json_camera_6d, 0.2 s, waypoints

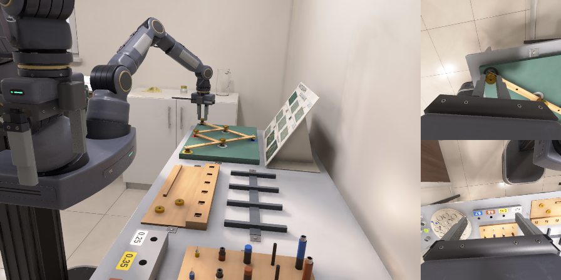R -225 28 445, -4 95 31, 14 -30 94, 110. L -39 -112 1520, -3 95 31, 93 14 -33, 23. Base. Camera 430, 4 -95 -31
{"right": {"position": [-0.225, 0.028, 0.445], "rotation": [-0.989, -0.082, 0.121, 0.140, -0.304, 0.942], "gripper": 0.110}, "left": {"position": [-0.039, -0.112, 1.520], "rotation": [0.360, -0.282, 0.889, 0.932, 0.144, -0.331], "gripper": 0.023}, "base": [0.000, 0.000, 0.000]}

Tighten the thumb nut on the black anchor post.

{"right": {"position": [-0.225, 0.028, 0.445], "rotation": [-0.989, -0.081, 0.121, 0.140, -0.305, 0.942], "gripper": 0.110}, "left": {"position": [-0.039, -0.112, 1.521], "rotation": [0.375, -0.278, 0.884, 0.926, 0.149, -0.346], "gripper": 0.038}, "base": [0.000, 0.000, 0.000]}
